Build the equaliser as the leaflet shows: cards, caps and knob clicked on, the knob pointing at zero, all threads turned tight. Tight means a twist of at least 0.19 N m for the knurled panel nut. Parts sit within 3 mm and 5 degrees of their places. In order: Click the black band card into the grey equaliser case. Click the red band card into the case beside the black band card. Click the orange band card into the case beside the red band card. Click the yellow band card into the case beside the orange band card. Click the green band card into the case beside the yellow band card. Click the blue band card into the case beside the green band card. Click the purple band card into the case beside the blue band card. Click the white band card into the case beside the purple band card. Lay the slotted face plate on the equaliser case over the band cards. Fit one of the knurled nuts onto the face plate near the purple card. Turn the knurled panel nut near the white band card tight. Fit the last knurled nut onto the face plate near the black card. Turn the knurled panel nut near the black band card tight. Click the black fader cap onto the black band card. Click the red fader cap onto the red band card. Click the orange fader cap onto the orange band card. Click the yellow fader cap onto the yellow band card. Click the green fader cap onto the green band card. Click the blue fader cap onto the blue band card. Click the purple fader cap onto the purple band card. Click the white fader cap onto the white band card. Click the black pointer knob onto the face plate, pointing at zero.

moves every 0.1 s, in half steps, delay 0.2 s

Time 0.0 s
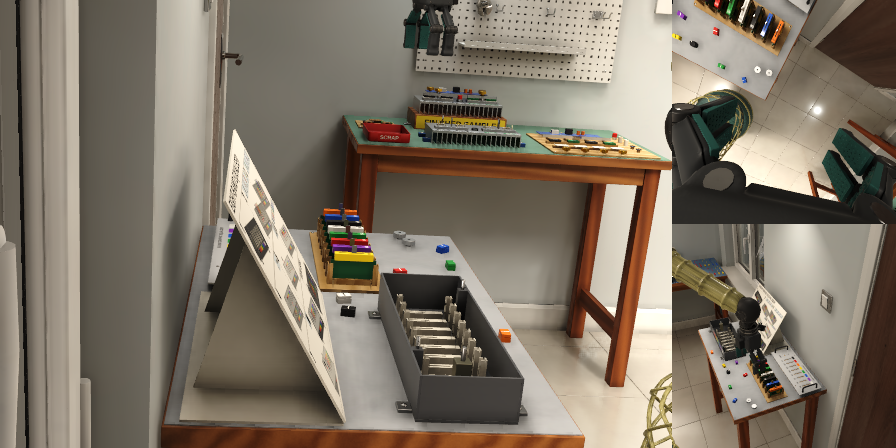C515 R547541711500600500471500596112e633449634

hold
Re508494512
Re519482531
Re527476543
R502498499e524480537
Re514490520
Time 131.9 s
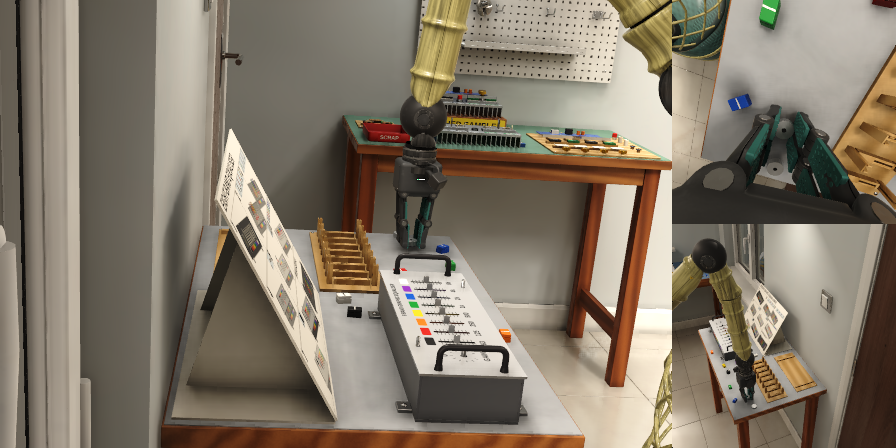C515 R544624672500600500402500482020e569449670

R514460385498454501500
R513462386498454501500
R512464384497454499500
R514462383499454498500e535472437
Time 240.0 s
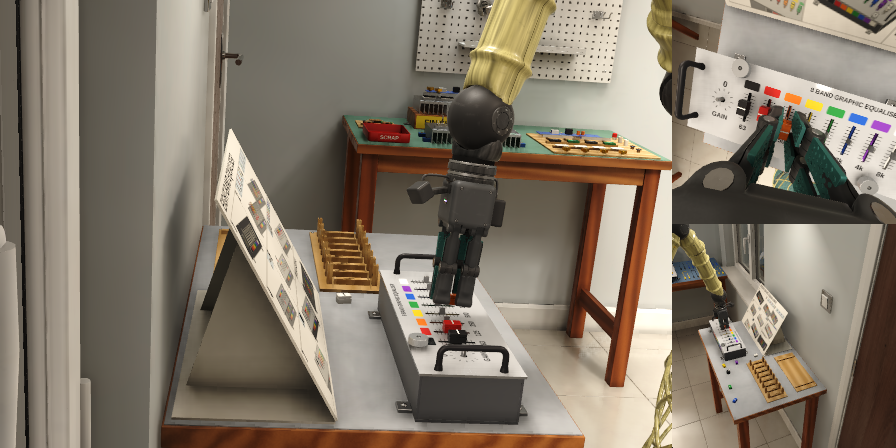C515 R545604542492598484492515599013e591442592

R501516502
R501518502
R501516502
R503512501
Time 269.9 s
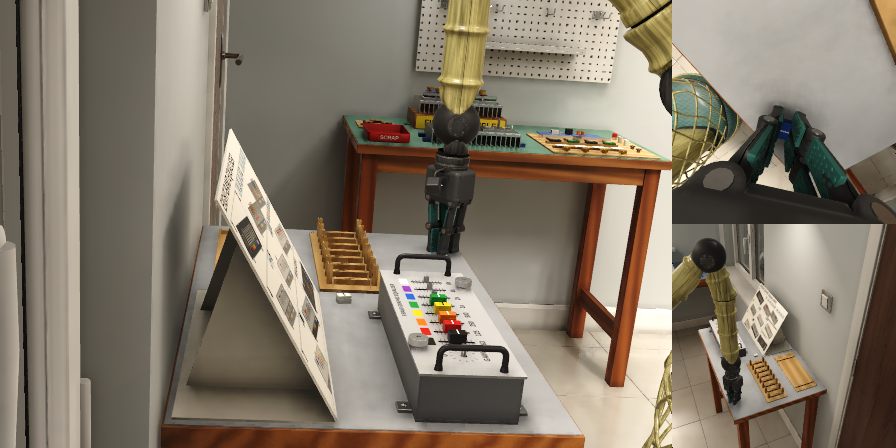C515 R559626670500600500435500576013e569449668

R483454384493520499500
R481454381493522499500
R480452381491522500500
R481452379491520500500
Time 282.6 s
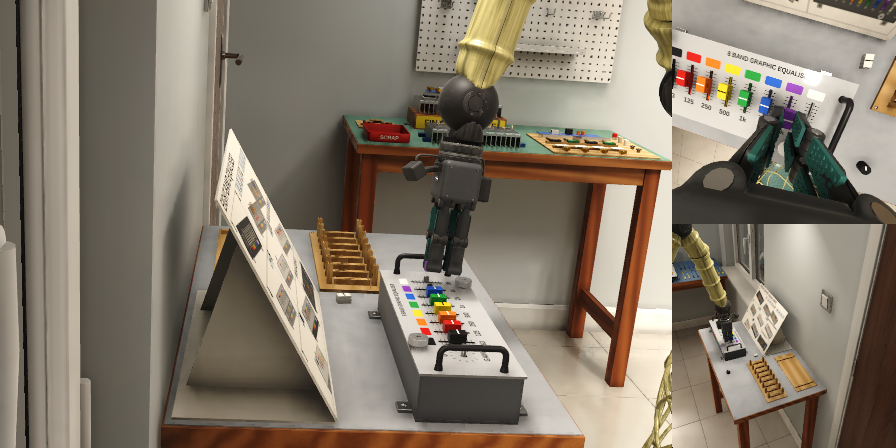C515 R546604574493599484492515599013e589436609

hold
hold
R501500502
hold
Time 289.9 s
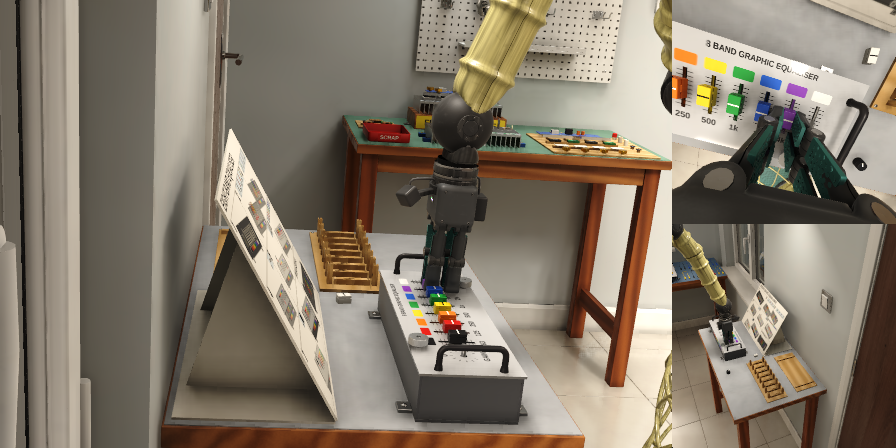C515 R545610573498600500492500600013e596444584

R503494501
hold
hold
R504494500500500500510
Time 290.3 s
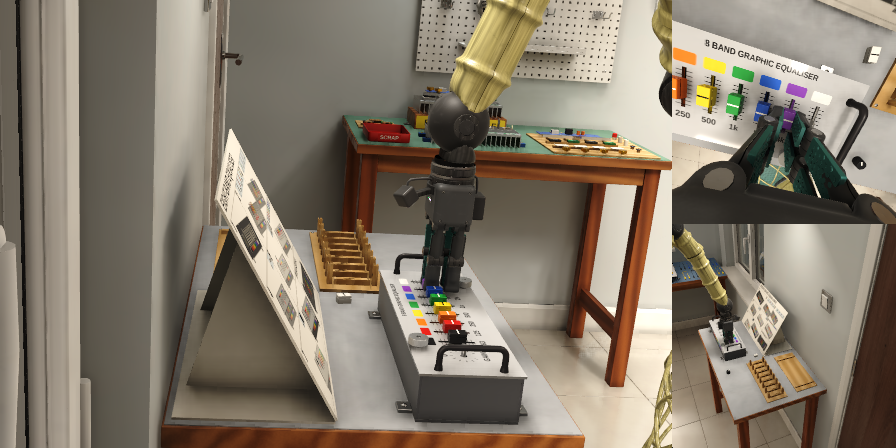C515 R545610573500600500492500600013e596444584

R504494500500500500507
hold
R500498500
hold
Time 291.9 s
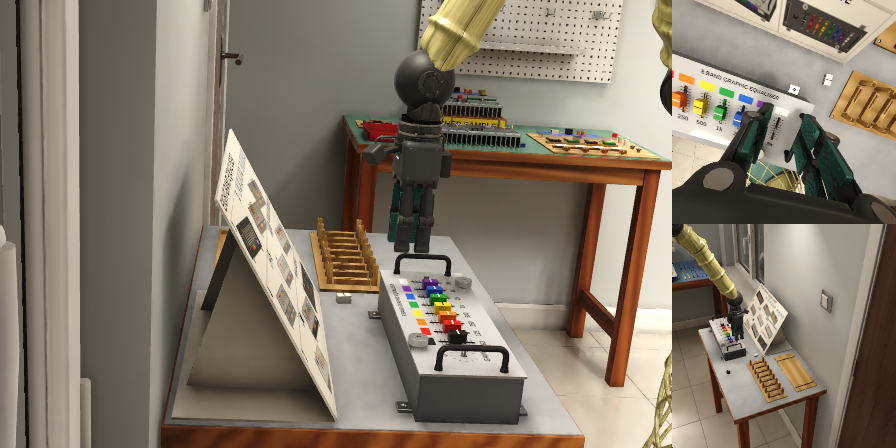C515 R530598583500600500486500599038e594439595

R445562539501492502500
R468562522
R488550508
R500526500
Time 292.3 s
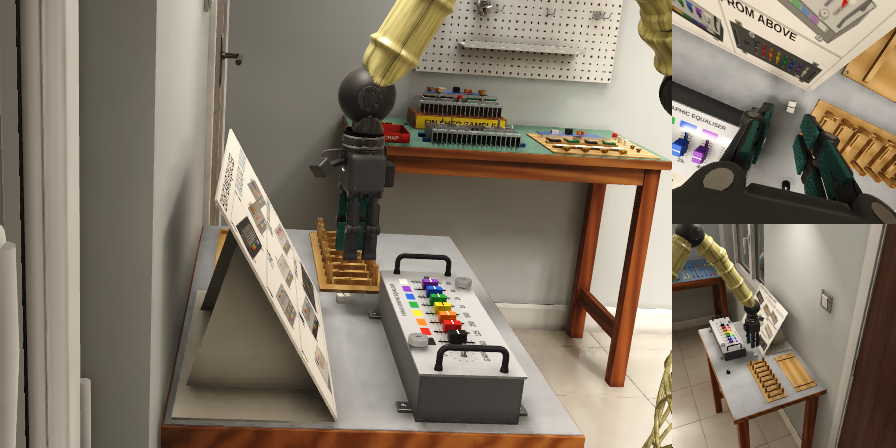C515 R513608595501600499477501597038e576448604

R504506498
hold
hold
hold
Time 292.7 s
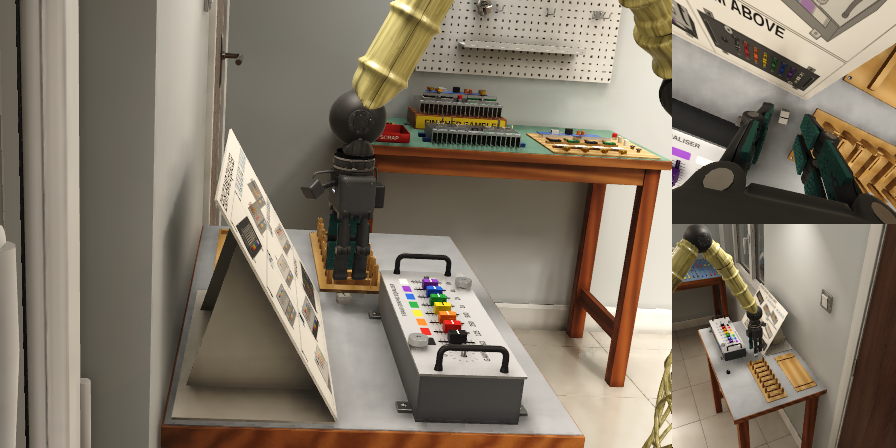C515 R511615596500600500477500597038e571453604

hold
hold
R501498497
hold
R501498497
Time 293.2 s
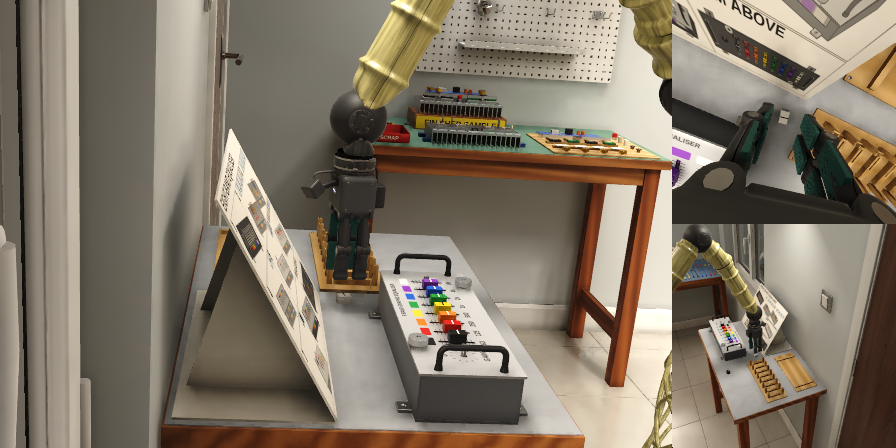C515 R511615596500600500477500597038e571453604

hold
hold
R511508504500496500484
R519520507500492500500
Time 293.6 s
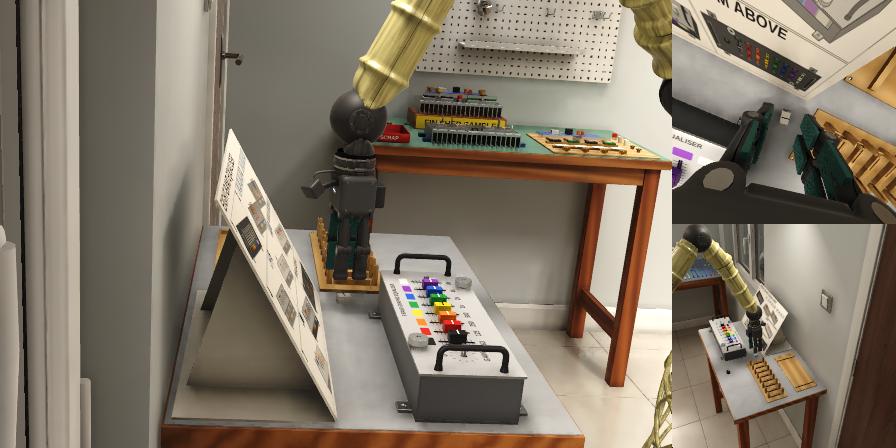C515 R511614595500600500477500597038e572453604

R514536507
R505546502
R500542500
R500532500
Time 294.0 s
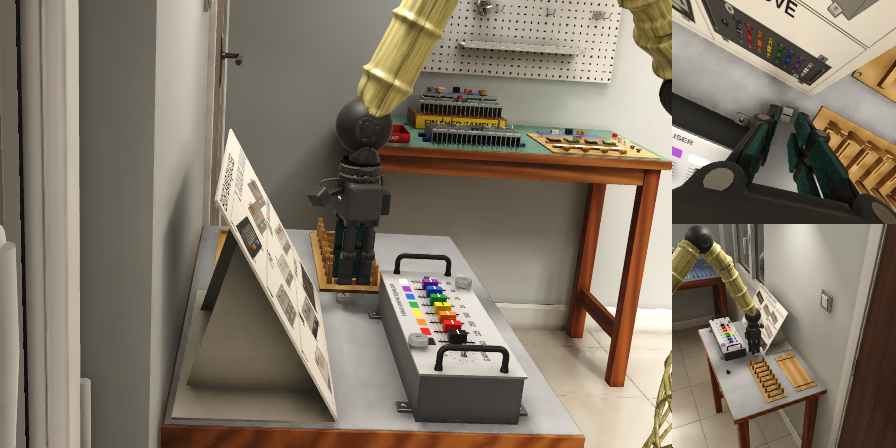C515 R514619597500600500473500596022e569455605

R502516499
hold
hold
R501498502500500500478
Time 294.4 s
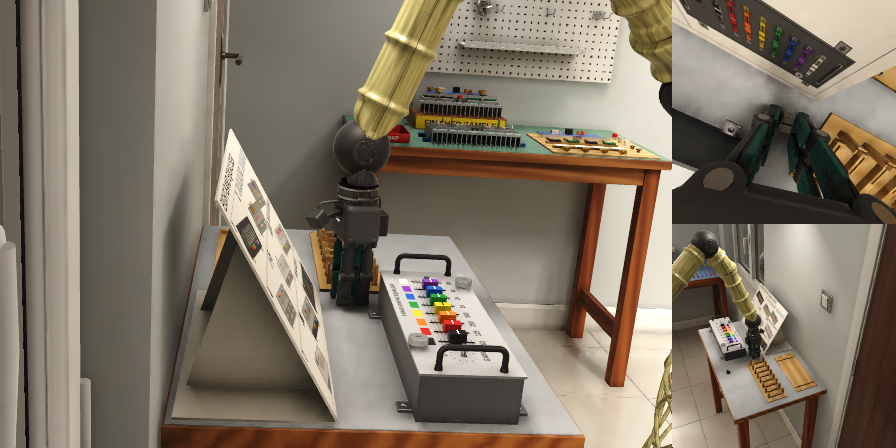C515 R514626596500600500473500596022e565460604

hold
hold
hold
hold
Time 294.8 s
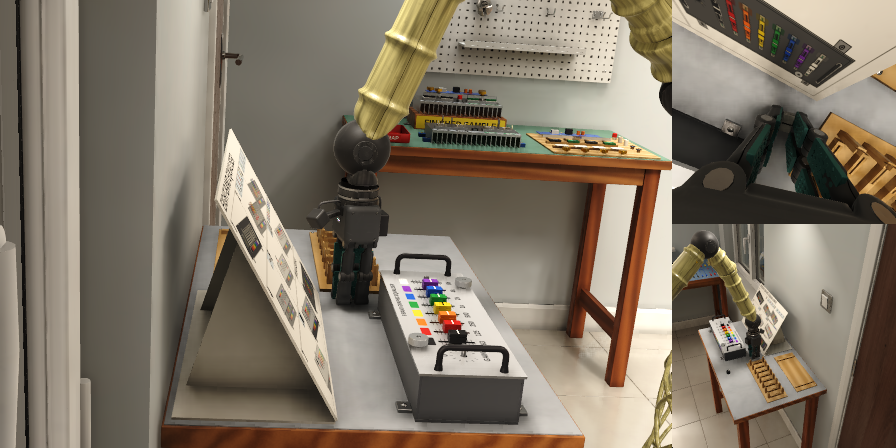C515 R514626597500600500473500596013e565460604

hold
R502472499
R502440499
R509412496
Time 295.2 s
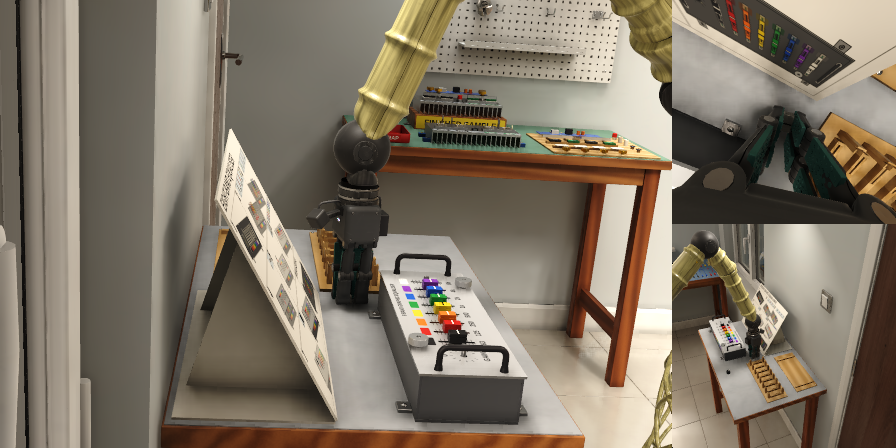C515 R514626597500600500473500596013e565460604

R522398490498504501500e570430503
R551406476492510502500e578426510
R580424463488514503500e579428522
R596440455485518505500e576432530
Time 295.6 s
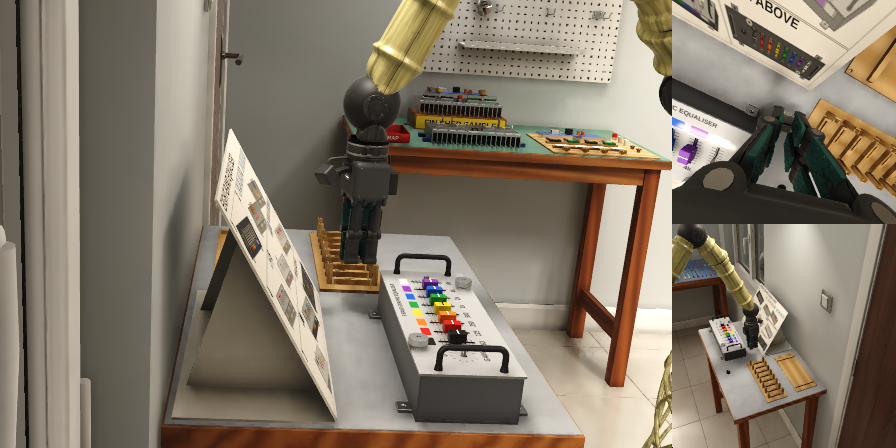C515 R517606595499600498475502597013e576448606

R600452453484518503500
R585488460486514502500
R563524470490512502500
R534546484494508501500
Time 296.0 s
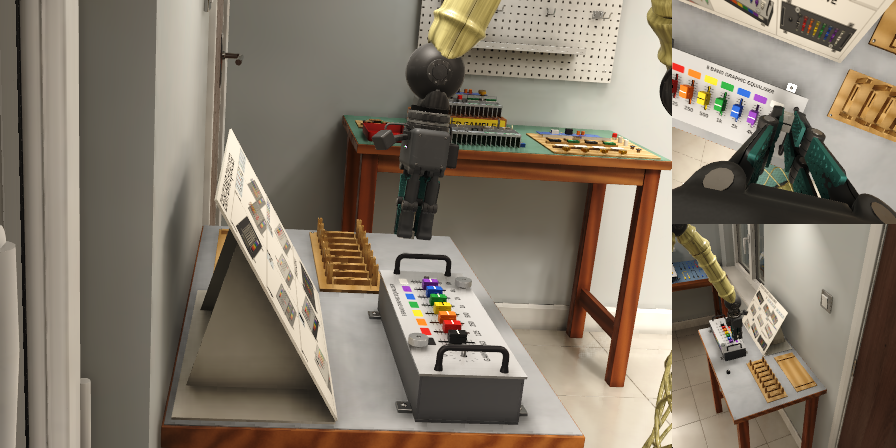C515 R537594586494599487488512599013e593433611

R514550493
R505532497
hold
hold
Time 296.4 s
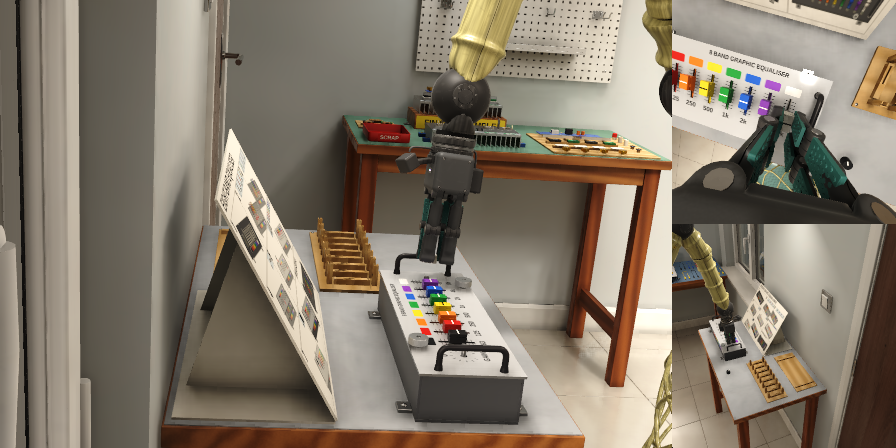C515 R544604583493598484492515599013e588435614

hold
hold
hold
hold
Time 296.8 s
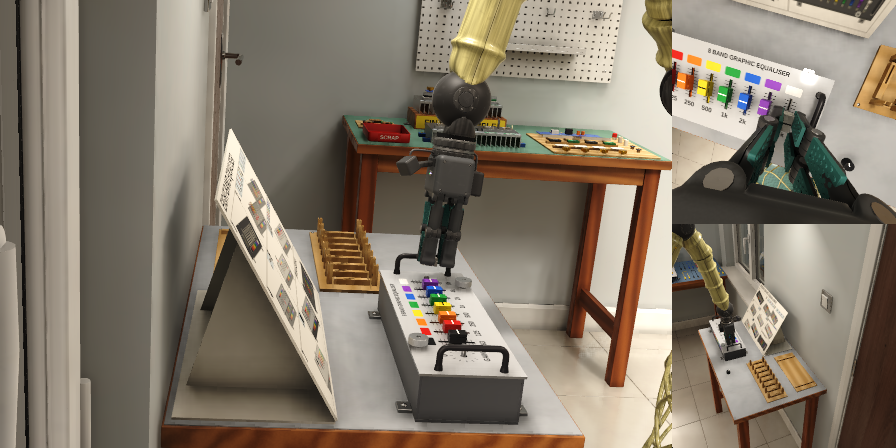C515 R544604582493598484492515598013e587436615

R502506499
R500516500
R500520500
R500516500
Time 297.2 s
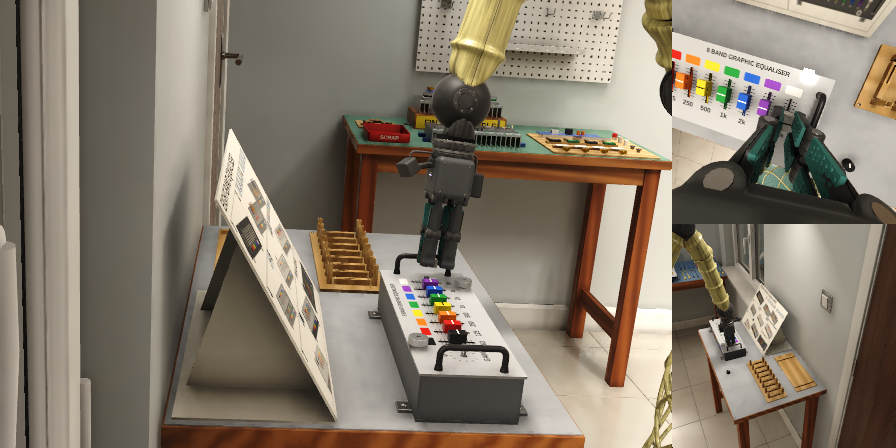C515 R544605582493598484492515598013e587436615

R502510499
R503506496
R502504495
R501504493500500500500
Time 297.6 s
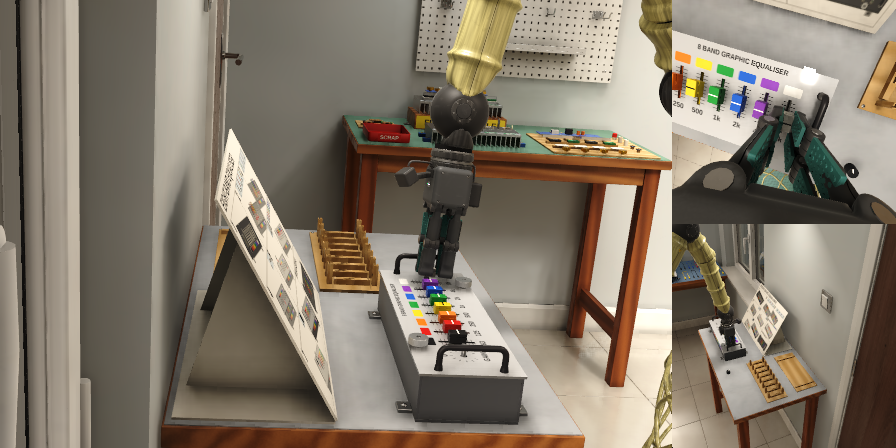C515 R544608582493598484492515598013e583439615

R500504491
R499506489
R494506492504500498500
R490506498509500496500
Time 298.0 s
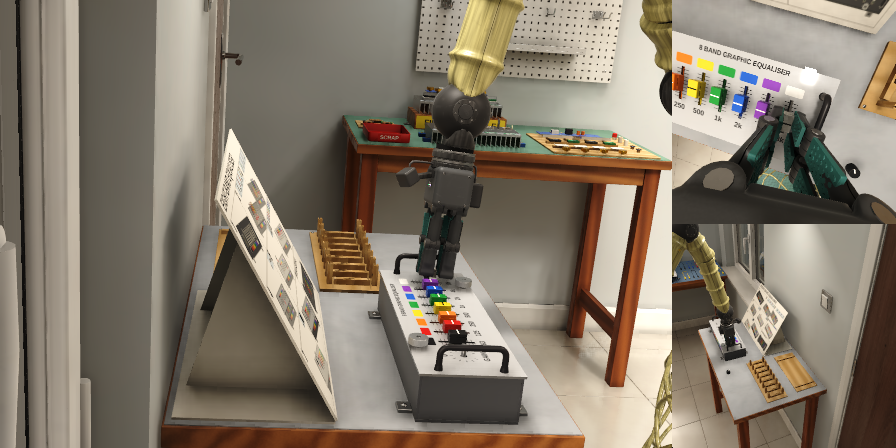C515 R544608582492598484492515599013e583439613

R493510499518500491500
R501510497525500488500
R503506496521500492500
hold
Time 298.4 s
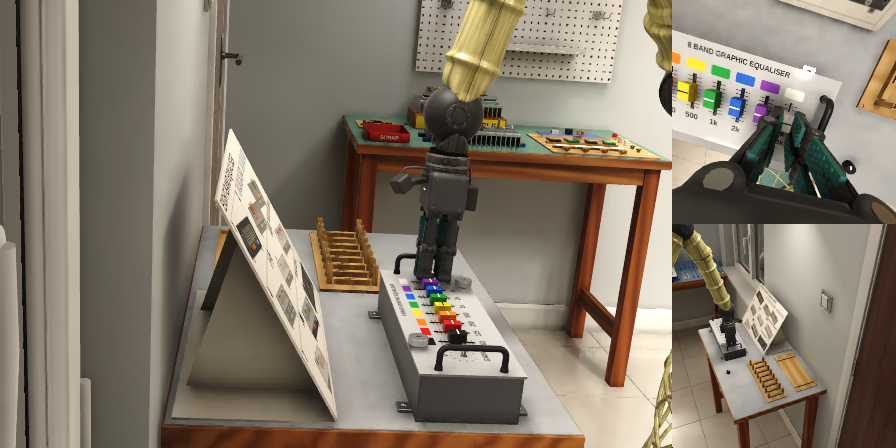C515 R543610581498600494493506600013e587440602

hold
hold
hold
R502512499
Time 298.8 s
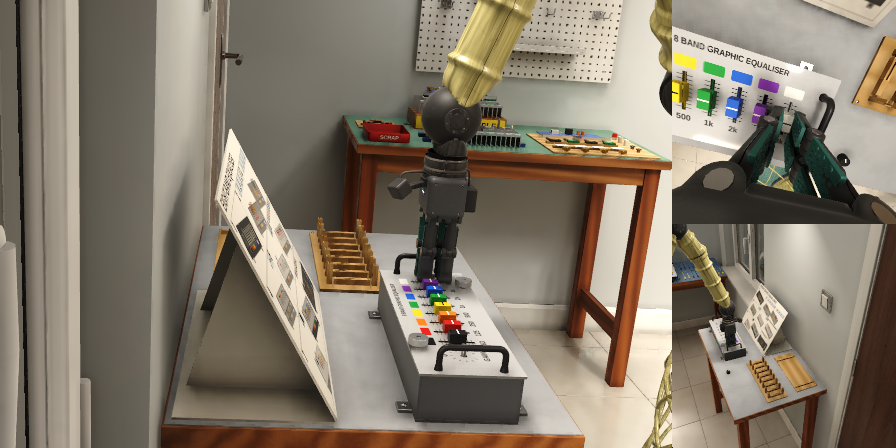C515 R543610581499600500493500600013e593443589

R502520499
R503526501
R502532499
hold
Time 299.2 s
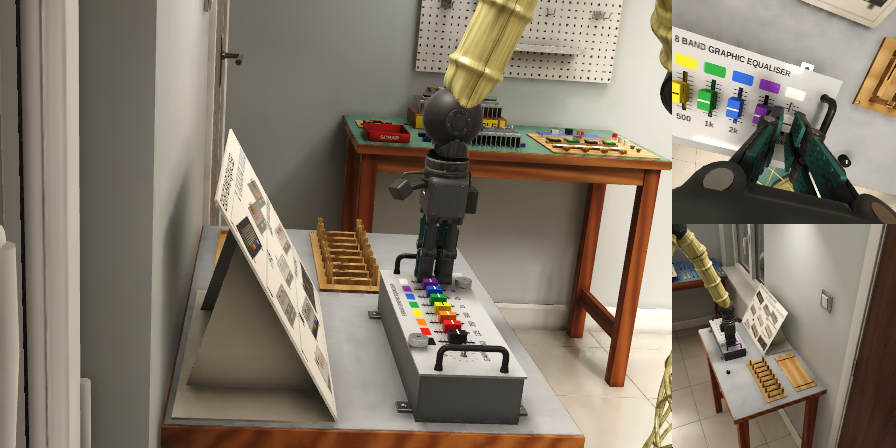C515 R544610580498600500493500600013e593443589

hold
R503520501
R503510501
R503502501
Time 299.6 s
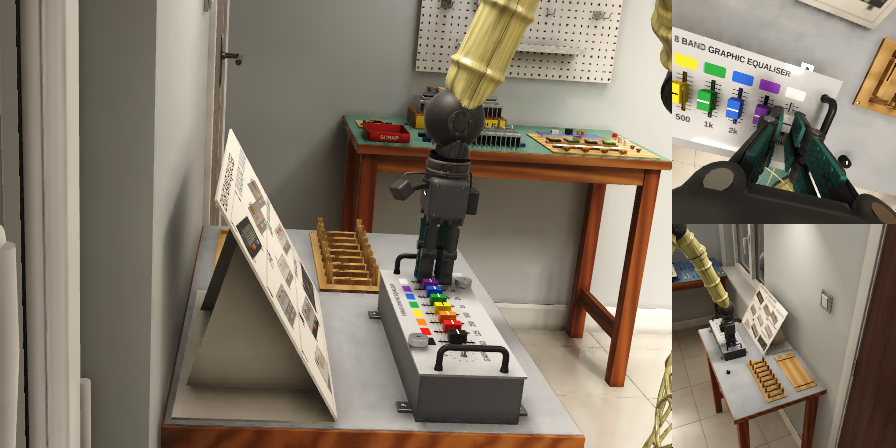C515 R544610580497600500493500600013e593443589

R503494501
hold
hold
hold
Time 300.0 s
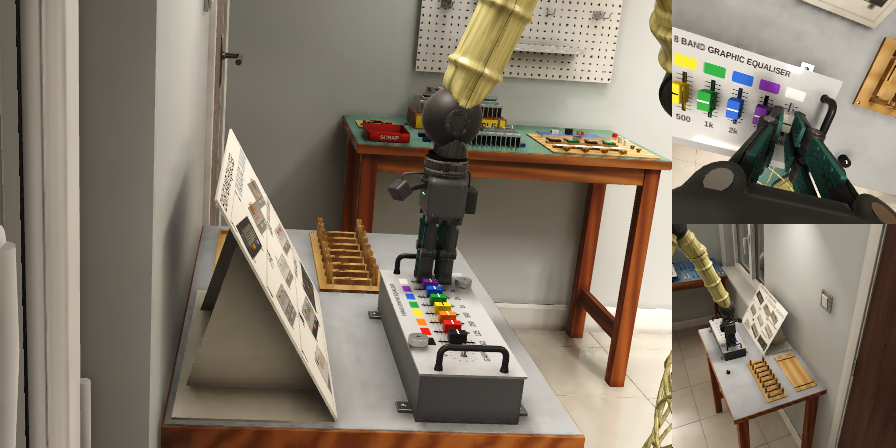C515 R543610580499600500493500600013e593443589

R504480503492500502500
R505468506485500505500
R505466511480500509500
R503480512478500510500
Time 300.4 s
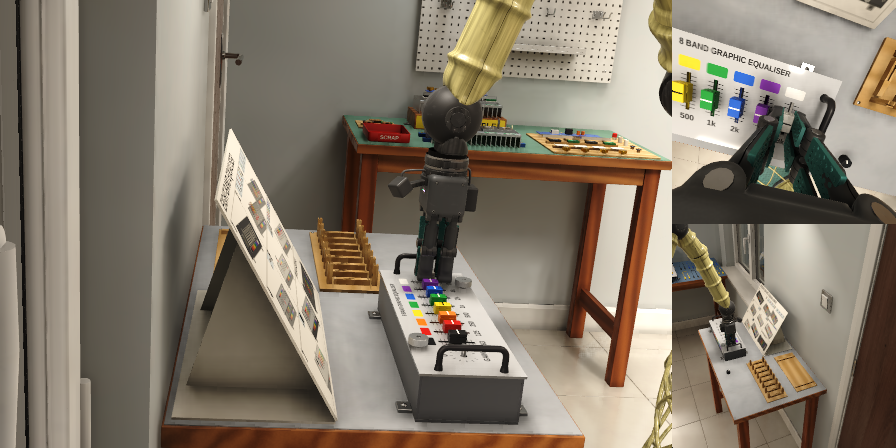C515 R544608581498600496493503600013e592442592

R500494504486500507500
R501500502
hold
R504498498500500500500
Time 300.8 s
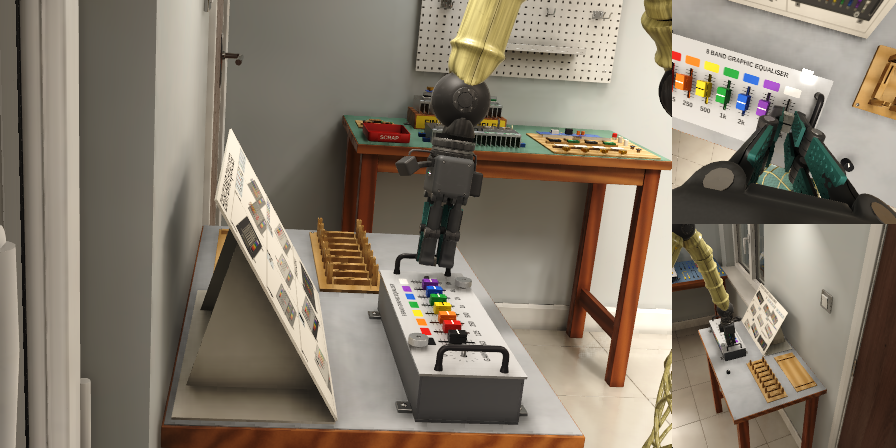C515 R544604583492598484492516598013e587436614

hold
hold
hold
hold
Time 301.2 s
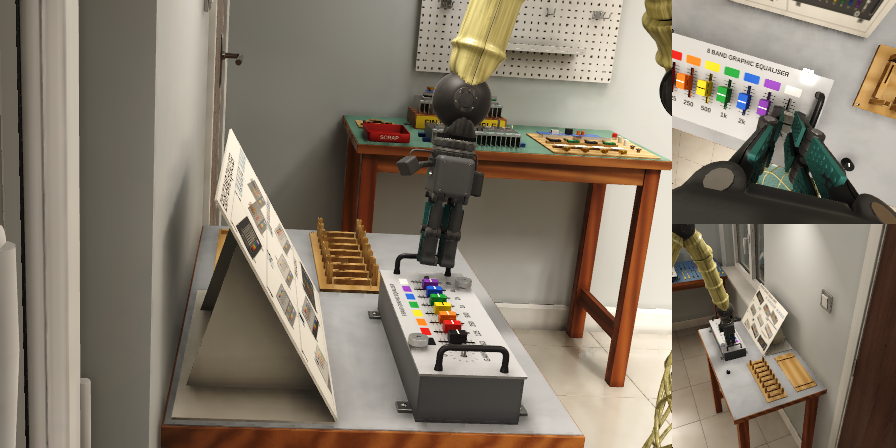C515 R544604583492598484492516598013e587436615

R502506499
R502516499
R500520500
R500516500
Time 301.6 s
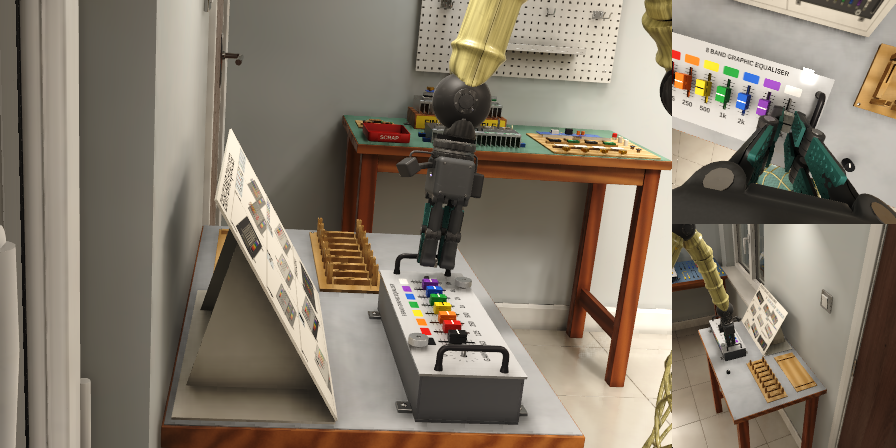C515 R544605583492598484492515599013e586436615

R501510497
R503506496
R502504495
R501504493
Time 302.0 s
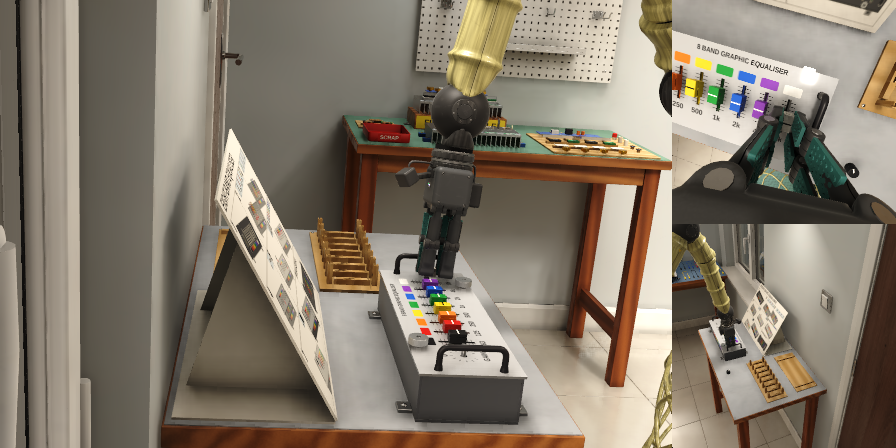C515 R544608583492598484492515599013e583439615

R501504488
R499504487500498500500
R494506492504498498500
R489506496509500496500
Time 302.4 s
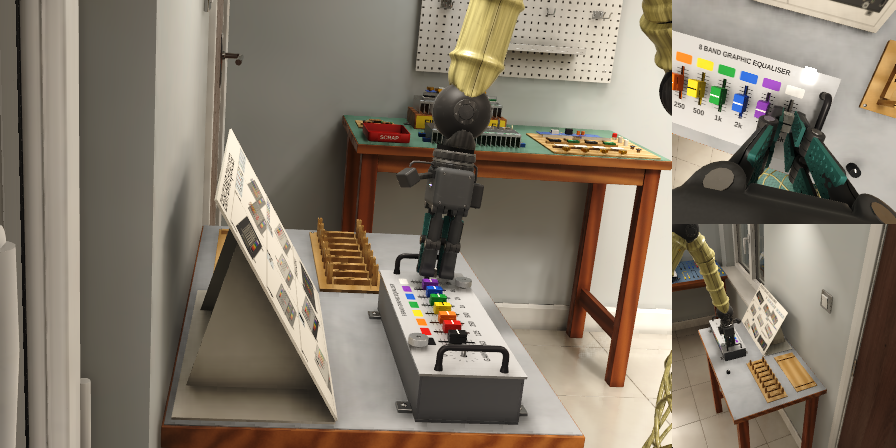C515 R544608581492598484493515599013e583439613

R495510498518500491500
R499514498525500488500
R503510496520500491500
hold
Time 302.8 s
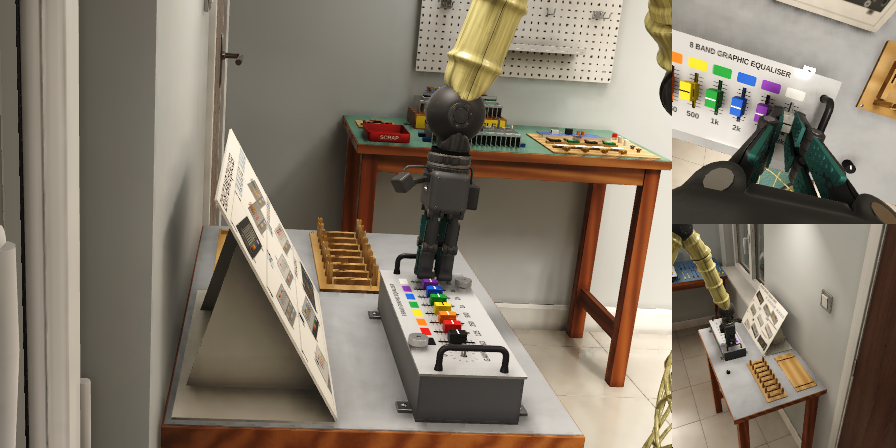C515 R543610581497600494492506600013e588440601

R504500503
hold
hold
R503508501
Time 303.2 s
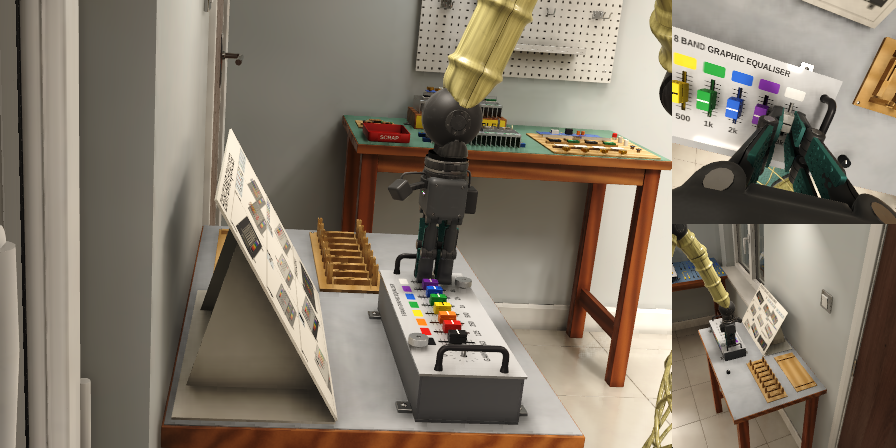C515 R543610581499600500493500600013e593443589

R502516499
R502524499
R502530499
R502532499
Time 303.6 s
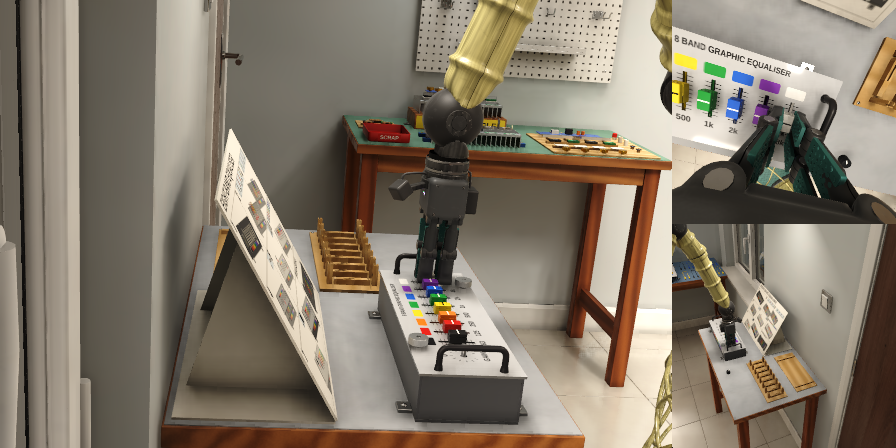C515 R544610580498600500493500600013e593443589

hold
hold
R502520499
R502508499
R502500499
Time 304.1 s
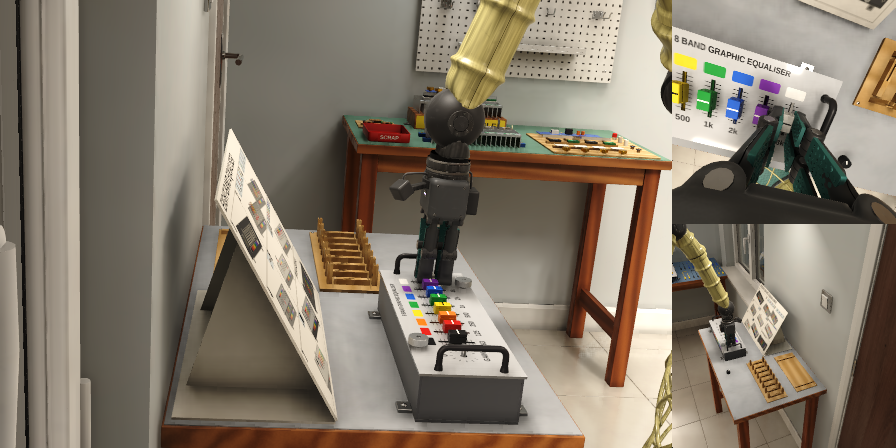C515 R544610580497600500493500600013e593443588

R502494499
R502492499
hold
hold
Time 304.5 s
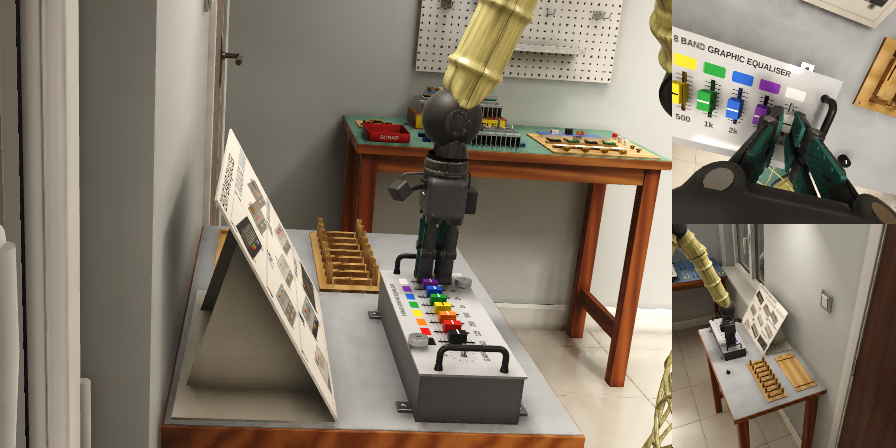C515 R543610580499600500493499600013e594443589

R504496500
R504498498499500498510
R504500498499500498507
hold
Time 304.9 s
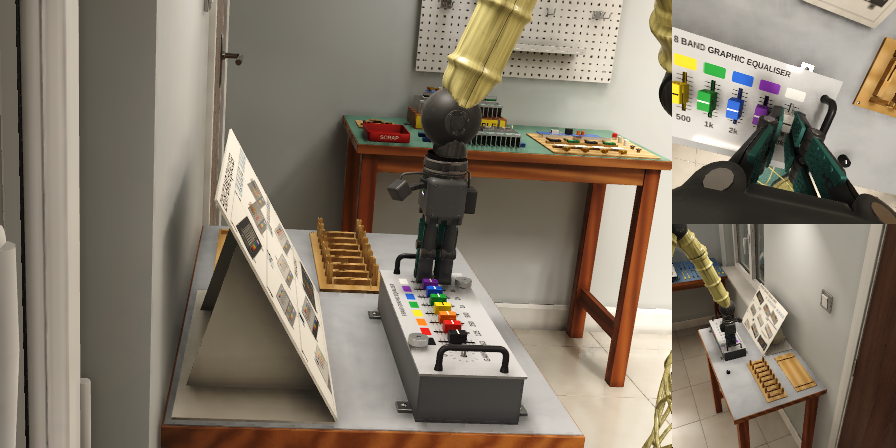C515 R543610580499600500493500600013e593443589

hold
R500496500
R500484500
R500474500
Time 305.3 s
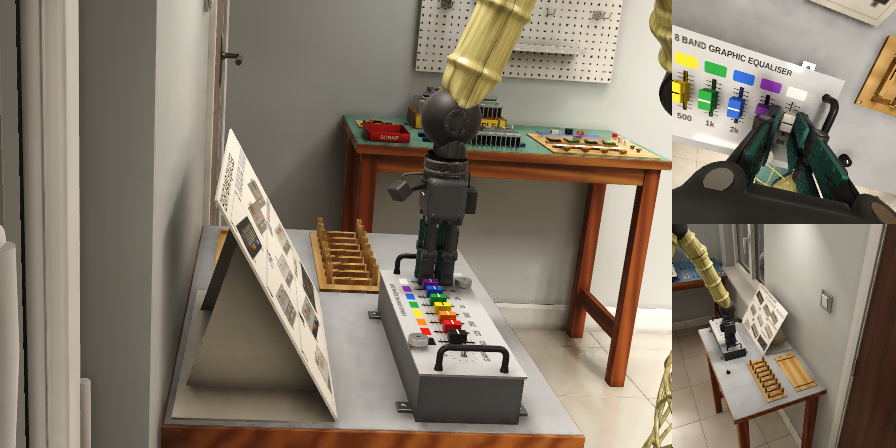C515 R544610580500600500493500600020e593443589

R500480500
hold
R500502500
R500502500500500500480
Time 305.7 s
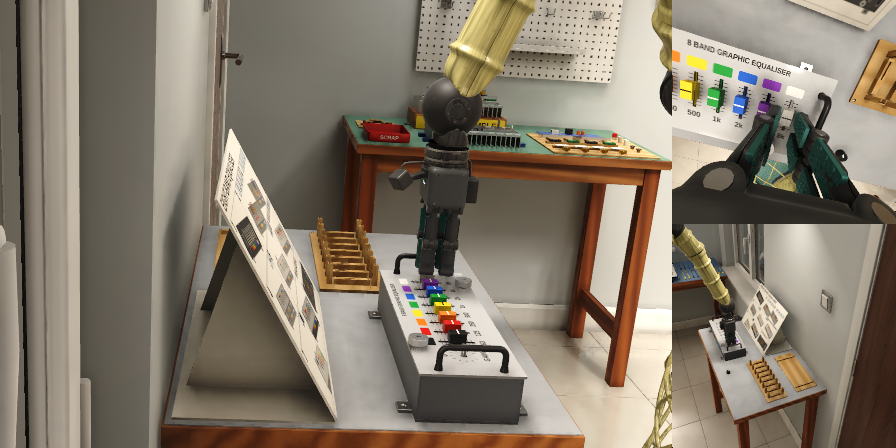C515 R544606580500600500493500600020e596441590

hold
hold
hold
hold
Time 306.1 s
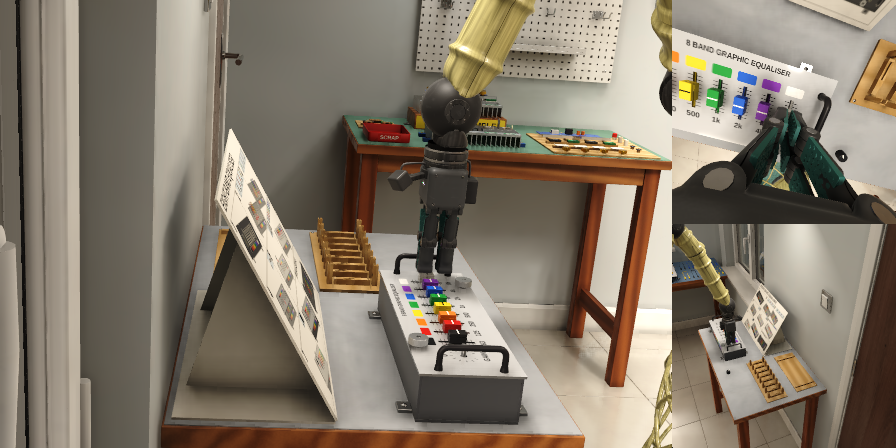C515 R544606580500600500493500600000e595441590

hold
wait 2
R502508499
R502516499
R500518500
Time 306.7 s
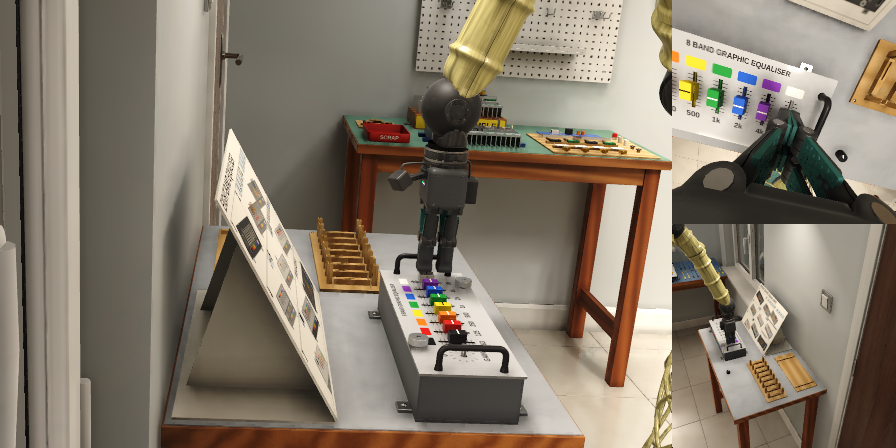C515 R543606580500600500493500600000e595441590

R500520500
R500528500
R500534500
hold
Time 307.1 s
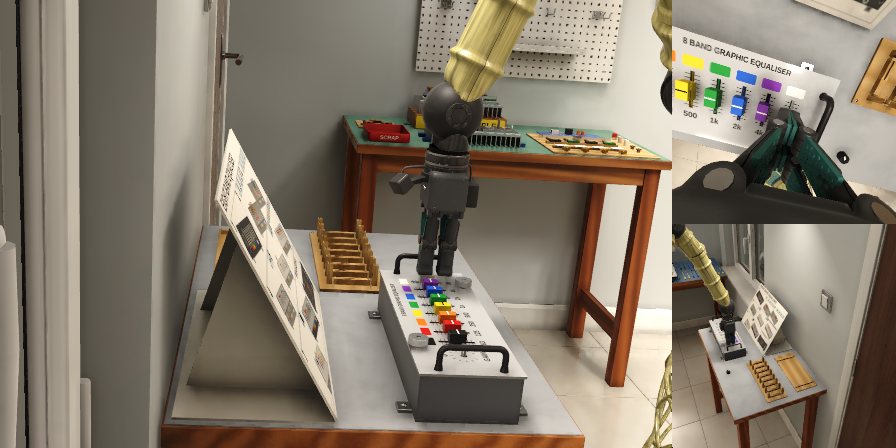C515 R544608580499600500493500600000e594442590

R500534500
hold
hold
R498524501
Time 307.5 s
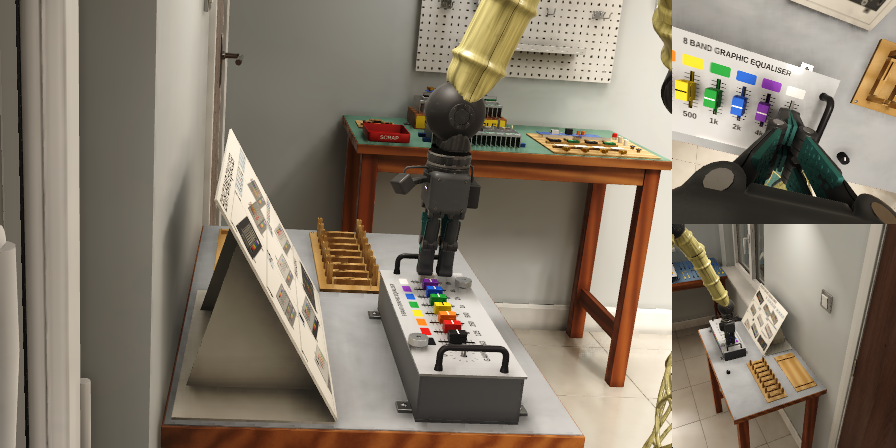C515 R544608580498600500493500600000e594442589

R498512501
R498502501
R500494500499500498517
R500492500500500500500
hold
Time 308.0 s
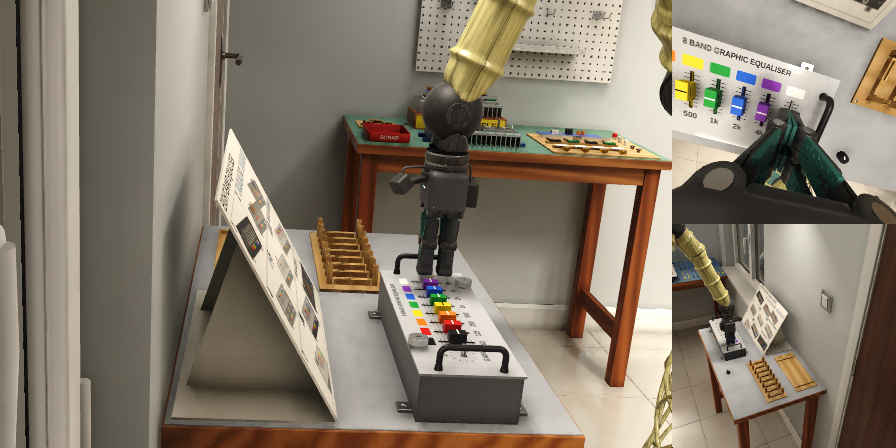C515 R544608580500600500493500600000e595441590

hold
R500502500
R500514500
R502522499
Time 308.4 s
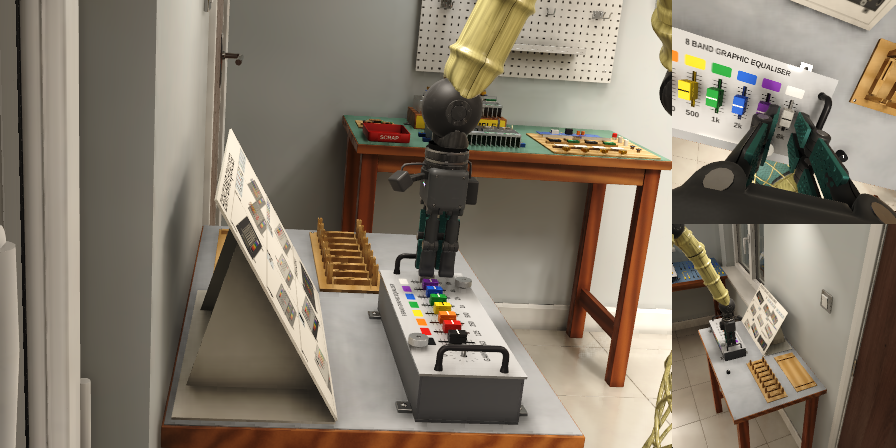C515 R544607580500600500493500600023e595441590

R502516499
hold
R500498500
R500498500500500500477
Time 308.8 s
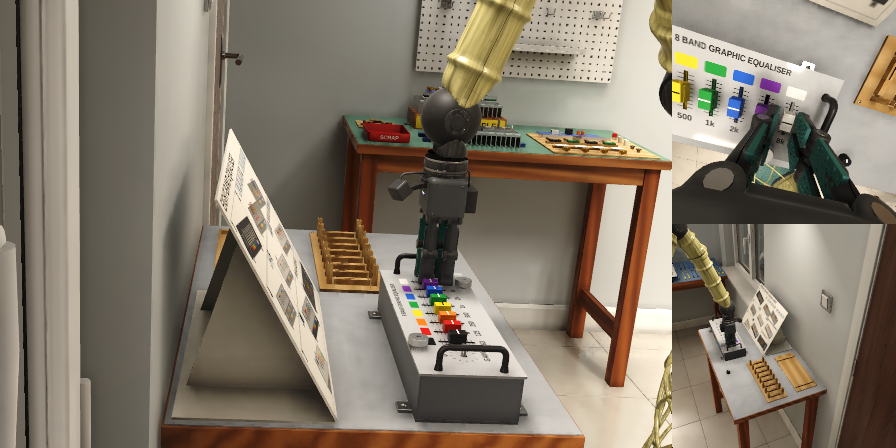C515 R544610580500600500493500600023e593443589

hold
hold
hold
hold
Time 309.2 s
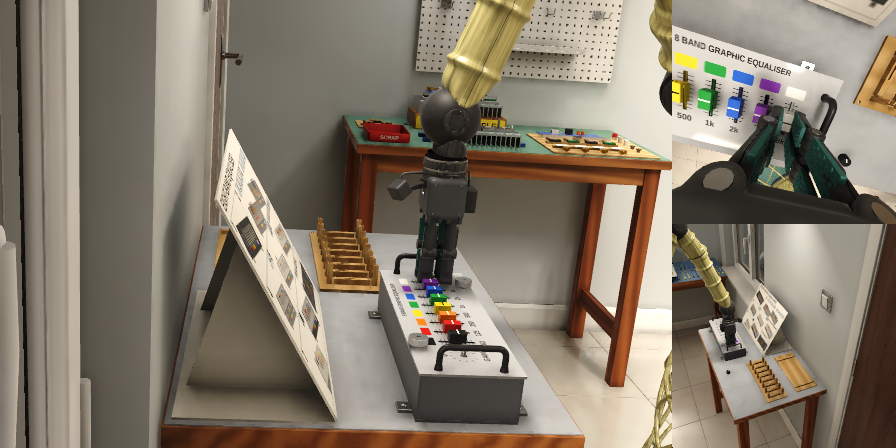C515 R544610580500600500493500600013e593443590

hold
R500498500
R500496500
R500494500
R500492500
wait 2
